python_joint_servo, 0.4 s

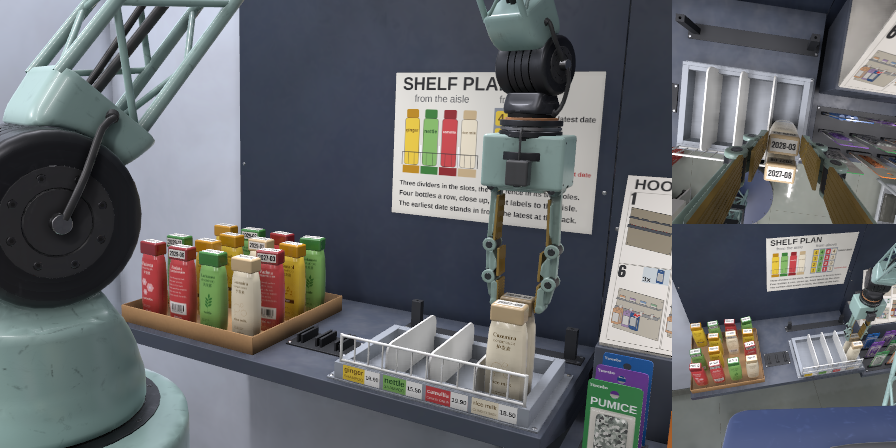R joints 20 33 113 0 34 -20, 683 -237 171, 0 0 -100, 0 -100 0, 55. Torso joints 160. Base. Camera -309 -500 453, 84 51 -18, 52 -86 2
arm.servo_j([0.347, 0.583, 1.971, -0.003, 0.586, -0.343])
arm.gripper.move(0.055)
torso.move(0.160)
base.move(0.000, 0.000, 0.000)

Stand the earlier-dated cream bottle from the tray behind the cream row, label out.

arm.servo_j([0.278, 0.544, 1.964, -0.004, 0.635, -0.273])
